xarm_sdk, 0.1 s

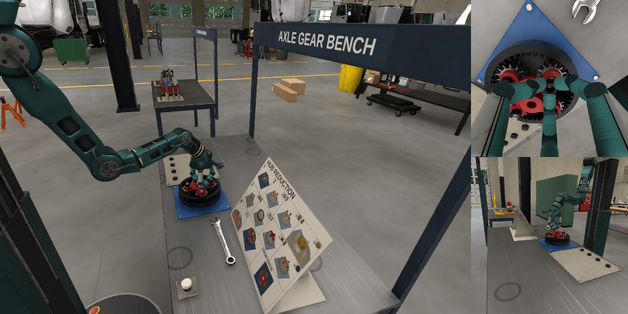R 496 179 106, 0 0 -100, -97 -26 0, 13, tips 0 -14 151, 14 8 151, -12 7 151. Base. Camera 381 -666 708, 26 84 -49, 96 -28 2
arm.set_servo_cartesian([495.8, 178.6, 105.6, 179.9, 0.0, -75.2])
arm.set_gripper_position(73)
arm.move_thumb(0.0, -13.9, 151.4)
arm.move_index(13.8, 8.0, 151.5)
arm.move_middle(-12.2, 7.0, 151.4)
base.move(0.0, 0.0, 0.0)

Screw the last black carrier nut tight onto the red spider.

arm.set_servo_cartesian([494.5, 178.7, 106.4, 180.0, 0.1, -75.3])
arm.set_gripper_position(1)
arm.move_thumb(0.0, 4.5, 140.4)
arm.move_index(-10.6, -5.7, 134.2)
arm.move_middle(11.3, -6.4, 134.3)
base.move(-0.1, 0.0, 0.0)
